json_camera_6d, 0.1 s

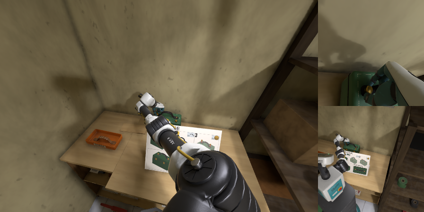R -13 59 958, 0 80 60, 70 -43 57, 8, tips 14 30 125, 15 61 126, 6 45 63, -10 42 56, -22 41 51. Base. Head -54 37. Camera 1569, 0 -80 -60
{"arm": {"position": [-0.013, 0.059, 0.958], "rotation": [-0.718, -0.419, 0.557, 0.696, -0.432, 0.573], "gripper": 0.008, "thumb": [0.014, 0.030, 0.125], "index": [0.015, 0.061, 0.126], "middle": [0.006, 0.045, 0.063], "ring": [-0.010, 0.042, 0.056], "little": [-0.022, 0.041, 0.051]}, "base": [0.000, 0.000, 0.000], "head": [-0.951, 0.641]}

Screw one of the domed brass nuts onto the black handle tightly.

{"arm": {"position": [-0.012, 0.060, 0.959], "rotation": [-0.837, -0.328, 0.438, 0.547, -0.503, 0.669], "gripper": 0.014, "thumb": [0.015, 0.025, 0.125], "index": [0.015, 0.066, 0.126], "middle": [0.006, 0.045, 0.065], "ring": [-0.010, 0.041, 0.058], "little": [-0.021, 0.041, 0.052]}, "base": [0.000, 0.000, 0.000], "head": [-0.951, 0.641]}
